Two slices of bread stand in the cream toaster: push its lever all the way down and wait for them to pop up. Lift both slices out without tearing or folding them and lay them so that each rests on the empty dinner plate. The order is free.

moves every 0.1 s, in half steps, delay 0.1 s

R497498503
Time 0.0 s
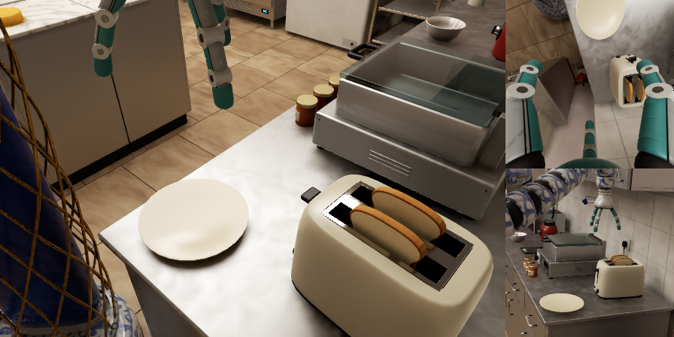C540 R481541343500600500600500506142t500418647i571541647m429541647e416474346

R497500500
R496510501e500512500
R497522500e500526500
R497538503e500540500
R499550501e500552497
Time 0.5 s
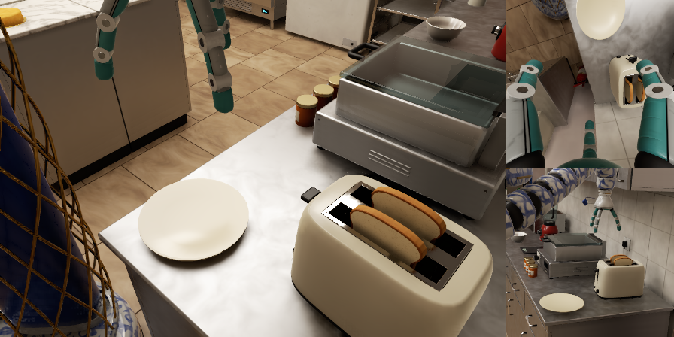C540 R481543343500600500600500506142t500418647i571541647m429541647e416476346

R497556503e499556496
R497556500e499556496
R496554501e499554499
R496556501e499558499
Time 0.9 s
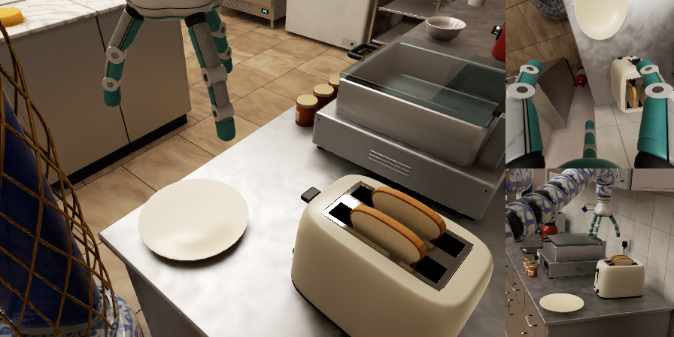C540 R481551343500600500600500506142t500418647i571541647m429541647e416484345

R496560501e499562499
R497560500e500562500
R499558501e500560500
R497554503e500556500
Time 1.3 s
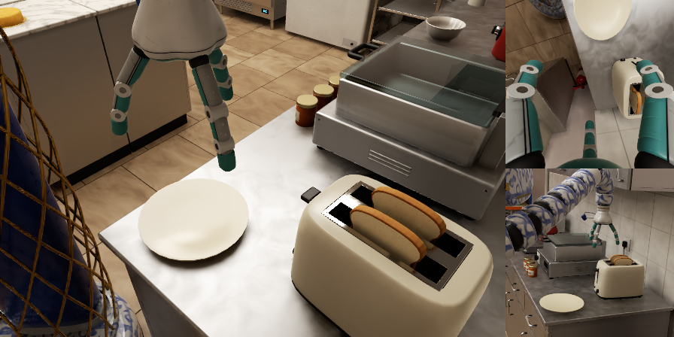C540 R481559343500600500600500506142t500418647i571541647m429541647e416494345

R497552503e500554500
R496550501e500552500
R497552500e500554500
R499552501e500554500
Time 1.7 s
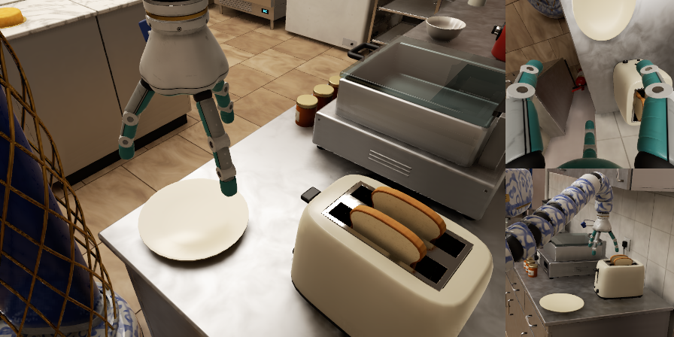C540 R481570343500600500600500506142t500418647i571541647m429541647e416503345

R499548501e500550500
R497544503e500546500
R496544501e500546500
R496546501e500548500
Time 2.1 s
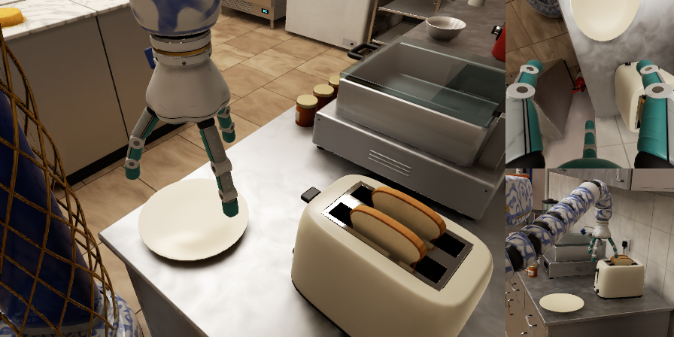C540 R481578343500600500600500506142t500418647i571541647m429541647e416511345

R497542500e500546503
R499532501e500536506
R499518501
hold
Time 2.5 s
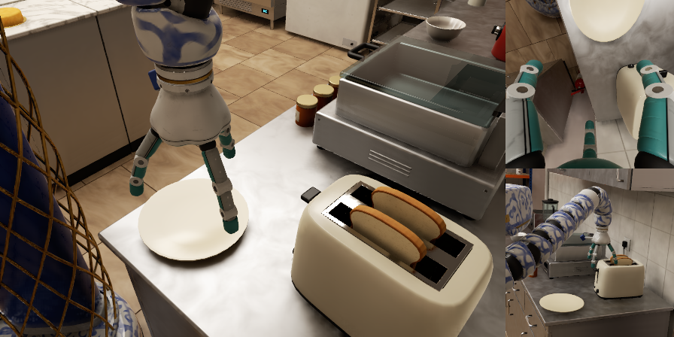C540 R481585343500600500600500506142t500418647i571541647m429541647e416518345

R497502503
hold
hold
hold
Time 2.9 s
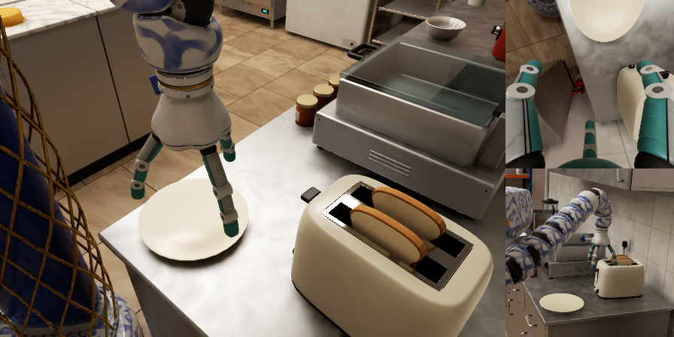C540 R481586343500600500600500506142t500418647i571541647m429541647e416519346

R496506501493486501500t500504500i496498500m504498500
R496514501486472505500t500512500i490494500m510494500e508514534
R497518503481460507500i490494500m510494500e515530547
R499520504479456509500t500510499i491495499m509495499e515528555
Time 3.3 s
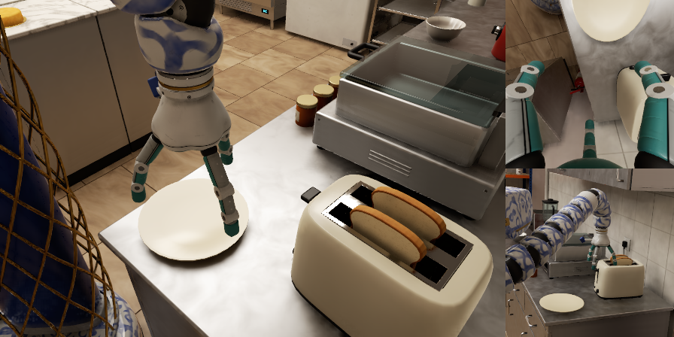C540 R481586343499600498600501509142t500420647i569540647m431540647e416520347

R497520503479456509500t500507500i491495500m509495500e512522553
R497520503479456509500t500506500i490495500m510495500e509520550
R500518503477454508500t500505500i490494500m510494500e505518545
R504514501477454508500t500506500i490494500m510494500e505512545
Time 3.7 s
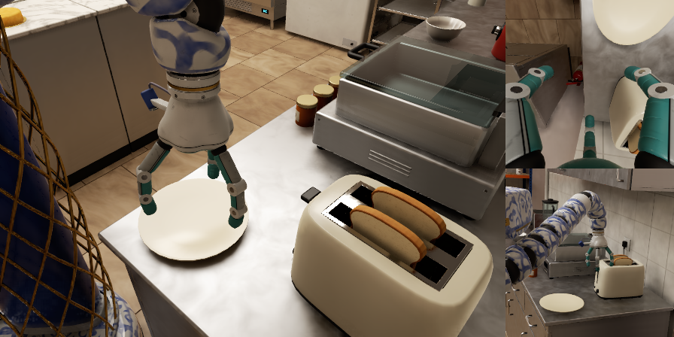C540 R481589343496599487594508532115t500434647i556532647m444532647e418524355

R507512504477454508500t500507500i490494500m510494500e501508544
R508510503477456508500t500508500i490494500m510494500e502512542
R511508506477456508500t500508500i490494500m510494500e499514542
R514506506477454508500t500509500i490494500m510494500e496508540
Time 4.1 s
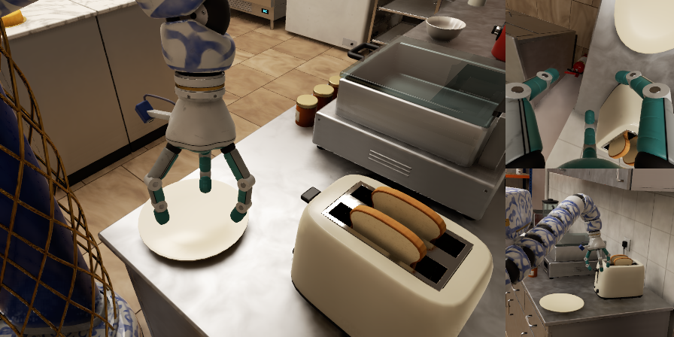C540 R482592342497596473581518555088t500443647i543525647m457525647e419525362

R515504507477454508500t500509500i489494500m511494500e495524535
R518500507477454505500t500509500i489494500m511494500e494520531
R521500510477454505500t500512500i490495500m510494500e495526532
R521498510477456505500t500512500i495497500m505497500e491530528
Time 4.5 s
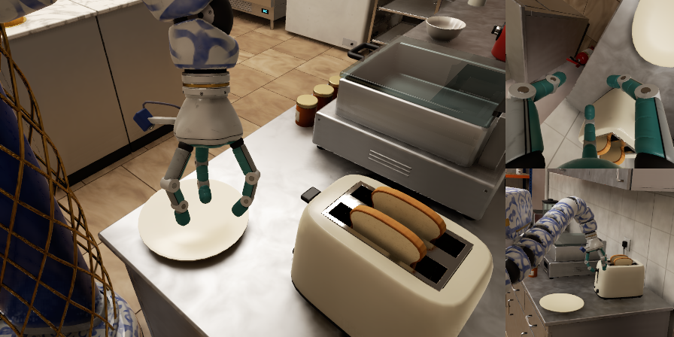C540 R485593343501592461564530571063t500453647i531518647m469518647e418528368

R522498515477456505500t500512500i497498500m503498500e491534528
R524496516477454505500t500503499i498498499m502499499e491546528
R524492519477454505500t500507498i488493496m512493496e488534528
R524492519477454505500t500505500i499500500m501500500e487536524
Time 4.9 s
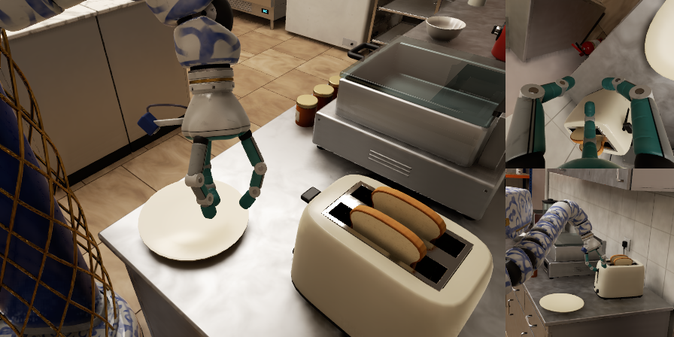C540 R489593345509587451544541580045t500466647i525515647m475515647e417533373

R525492523477454505500t500504501e484534521
R524492524477456505500t500502501e483528519
R525494532477454505500e483536522
R526494530477454505500e481534518
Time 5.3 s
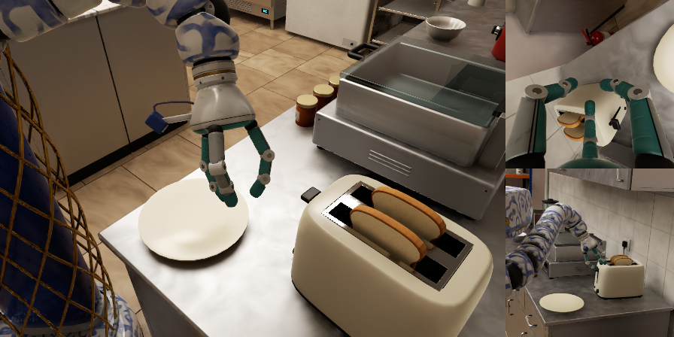C540 R493592347518581445524551583039t500470647i523513646m477513646e415538377

R528492537479454504500i501500500m499500500
R528494537477454502500e481536518
R526496542477454502500e478536518
R525502546477454502500e477546517
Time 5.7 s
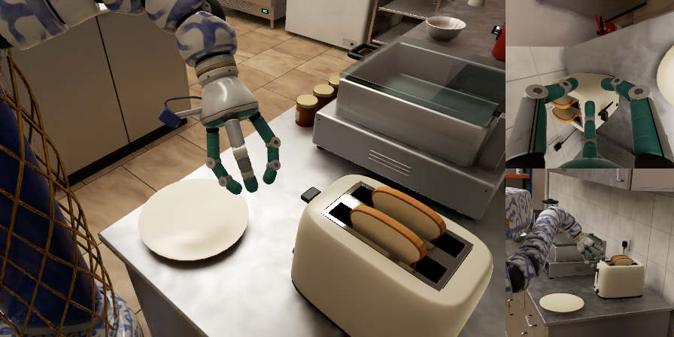C540 R499590353531574441499563578041t500471647i524514647m476514647e412542380

R525502549477454502500
R523508550477454502500
R520516553476454504500
R522520557477454502500
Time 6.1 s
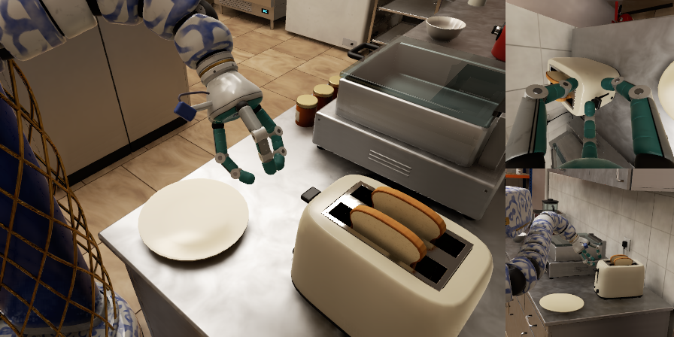C540 R504591360544568441479572567041t500471647i525514647m475514647e409547382

R519522560477454502500
R519528563479454504500
R516534565479454504500
R514538564480456502500
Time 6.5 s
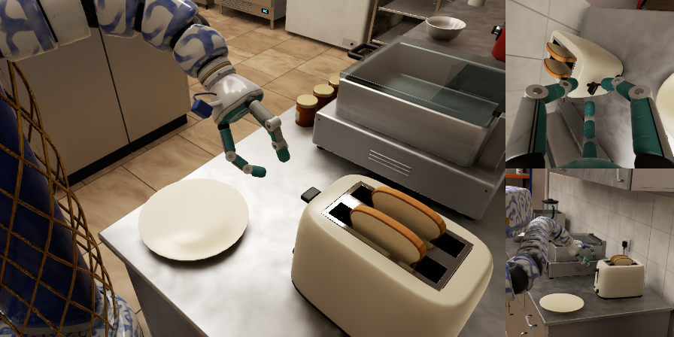C540 R508594370557561446463579549041t500471647i525514647m475514647e405547384

R508530545484468501500
R504514527
hold
hold
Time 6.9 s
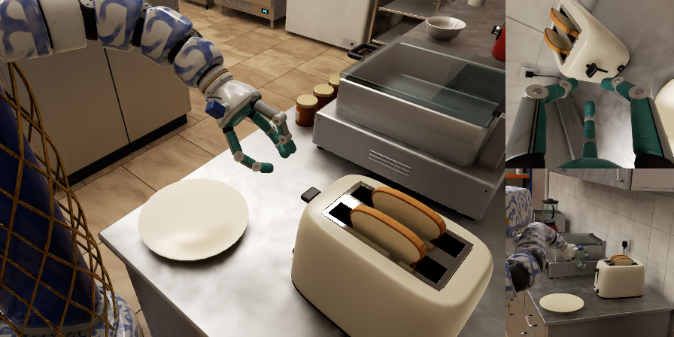C540 R510599378566557452454582534041t500471647i525514647m475514647e403548386

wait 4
R497498500
hold
hold
R512514486500498500500
R526532469
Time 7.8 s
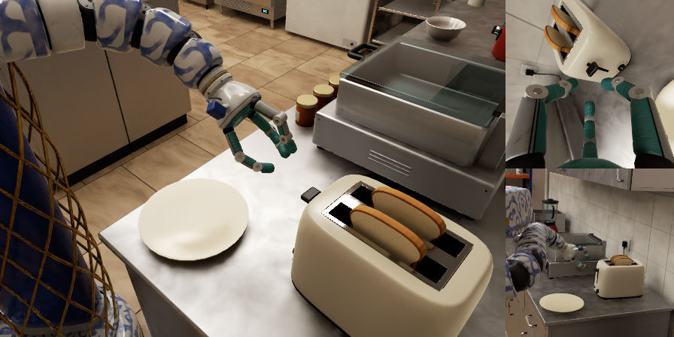C540 R511599378567557452453582533041t500471647i525514647m475514647e403548386

R538548458500498500500
R539554457500498500500
R530556471e523552481
R519558479e512574478
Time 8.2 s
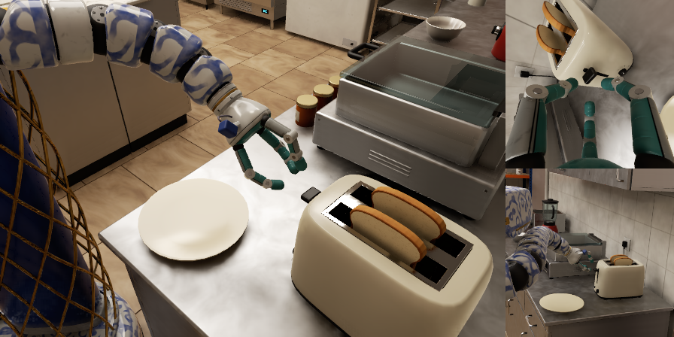C540 R516606373567557453453582532041t500471647i525514647m475514647e407550384

R509562486e505576482
R502564493501498499500e502564490
R499564496
R497568497
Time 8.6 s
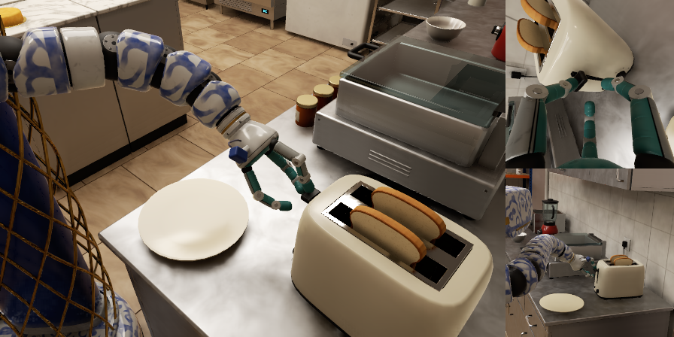C540 R518614370567557454453582532041t500471647i525514647m475514647e409561382

R499564499t500501500
R500558500
R499550501
R499540501
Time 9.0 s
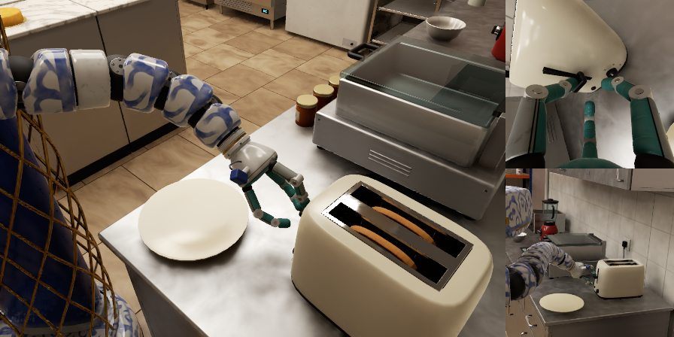C540 R518626370568557454453582532041t500471647i525514647m475514647e409568382

R497528500t500501500
R497506503
R491468505e492486497
R487430510499502499500e486462500
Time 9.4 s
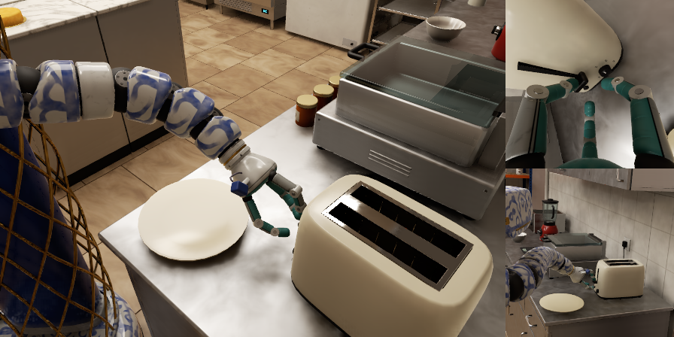C540 R518631370568557454453582532040t500472647i525514647m475514647e410571383

R483402508t500499500e483442497
R480390502497504497500
R482382493497508497500
R483382488496510496500e487440501
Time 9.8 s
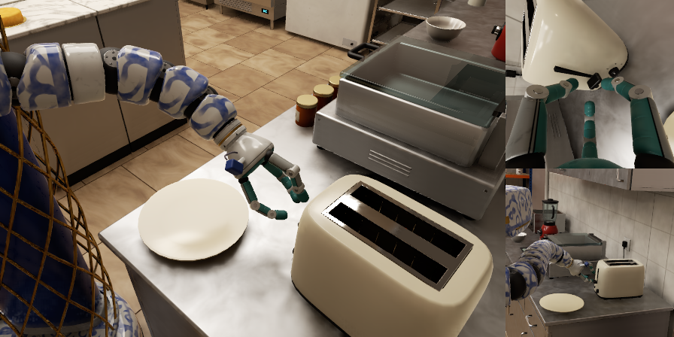C540 R516618371568556453454583532041t500472647i525514647m475514647e407564382

R490384481494508494500
R496392476494504494500
R506400463495500491500
R516412456493492490500
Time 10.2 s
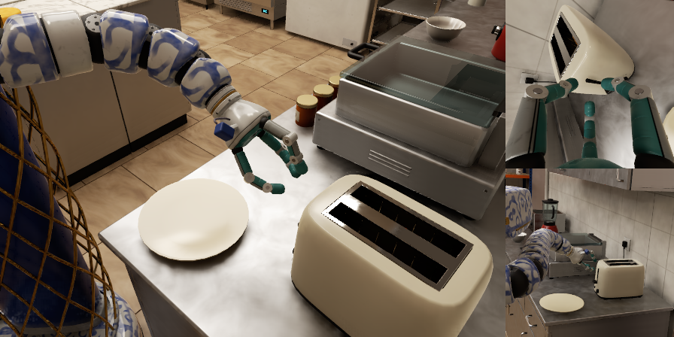C540 R515601368568554449457584532041t500471647i525514647m475514647e405555381

R534436445493480490500
R544458439493472490500
R536472448495474491500
Re494604459
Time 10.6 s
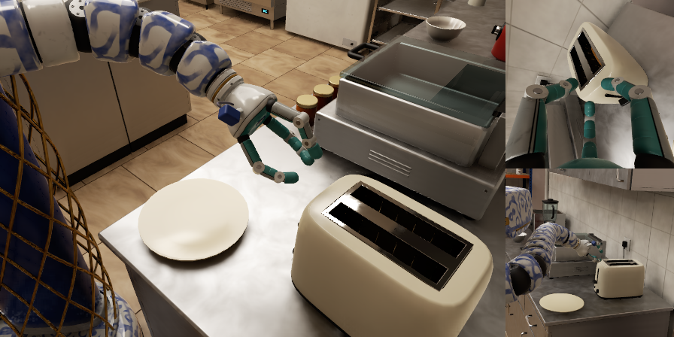C540 R519589361574548453459588526041t500471647i525514647m475514647e404548373

R507494487
Re496616493
hold
Re498638507
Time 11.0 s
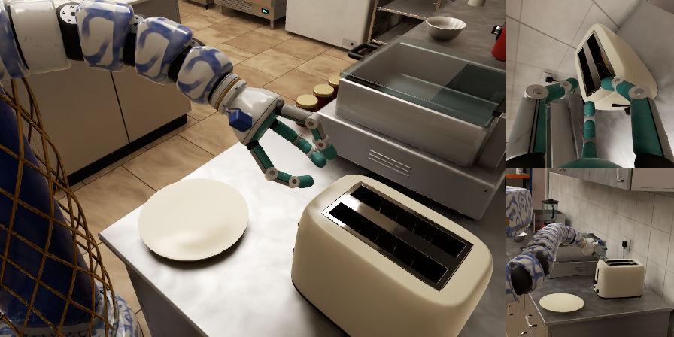C540 R522587357578546458459589521041t500471647i525514647m475514647e404547368

hold
hold
hold
hold
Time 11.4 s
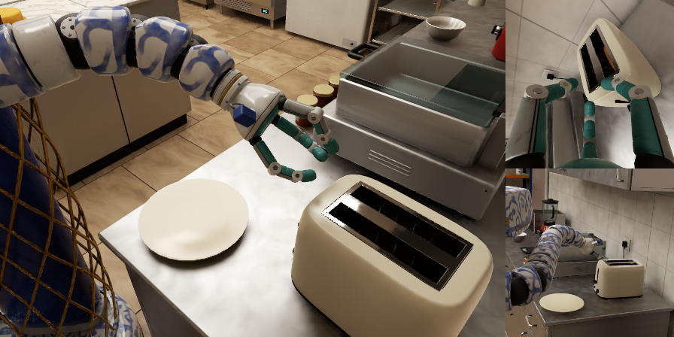C540 R523586359579546459459589521041t500471647i525514647m475514647e404559369

hold
hold
hold
hold
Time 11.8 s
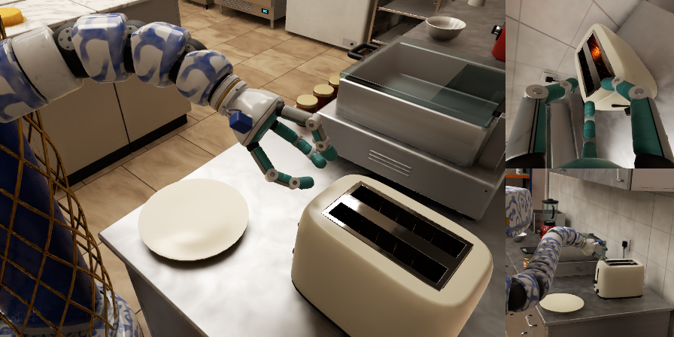C540 R522587357578546458459589522041t500471647i525514647m475514647e403564369

hold
hold
R499500504
hold
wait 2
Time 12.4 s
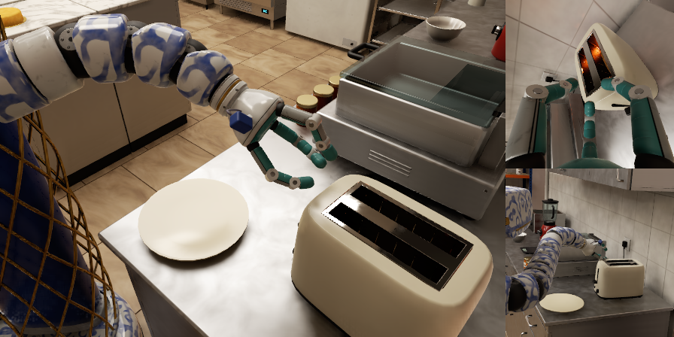C540 R522587357578546458460589522041t500471647i525514647m475514647e403564369

hold
hold
hold
hold
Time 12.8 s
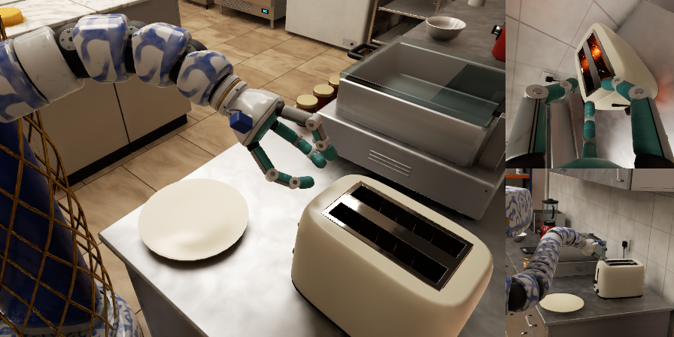C540 R522587357578546458460589522041t500471647i525514647m475514647e404564369

hold
hold
hold
hold
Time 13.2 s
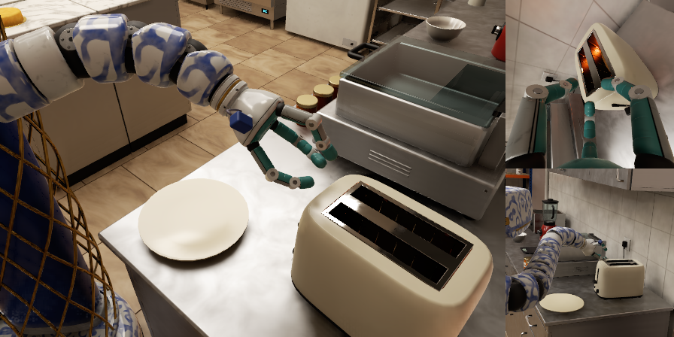C540 R522587357578546458460589522041t500471647i525514647m475514647e404564369

hold
hold
hold
hold
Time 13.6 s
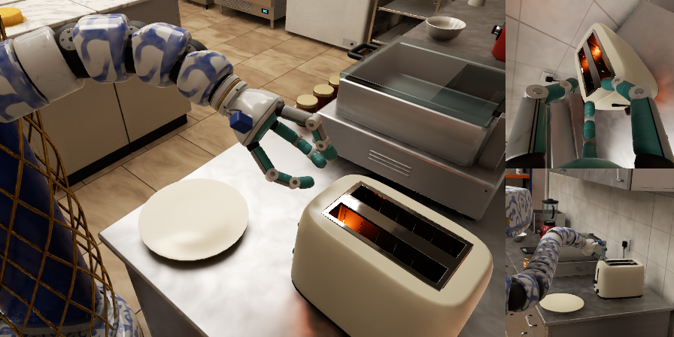C540 R522587357578546458460589522041t500471647i525514647m475514647e404564369

hold
hold
hold
hold
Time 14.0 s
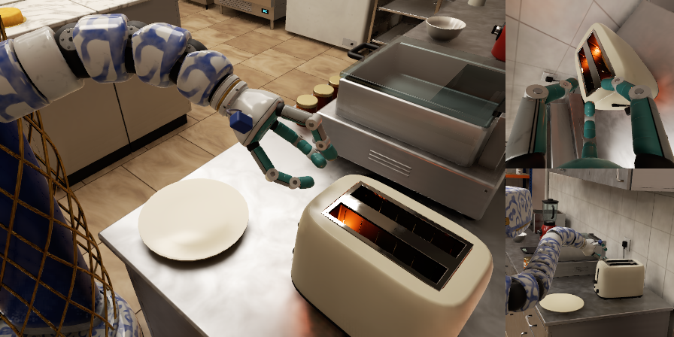C540 R522587357578546458460589522041t500471647i525514647m475514647e404564369

hold
hold
hold
hold
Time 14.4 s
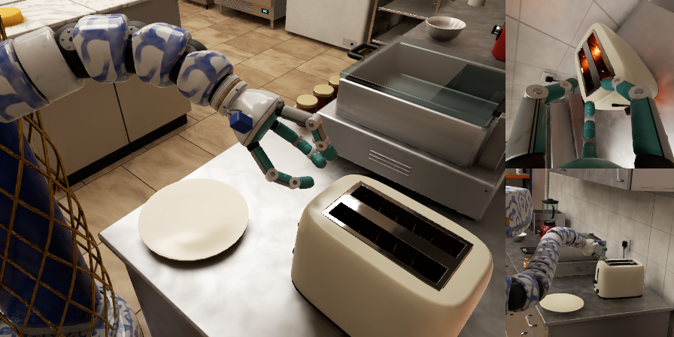C540 R522587357578546458460589522041t500471647i525514647m475514647e404564369

hold
hold
hold
hold
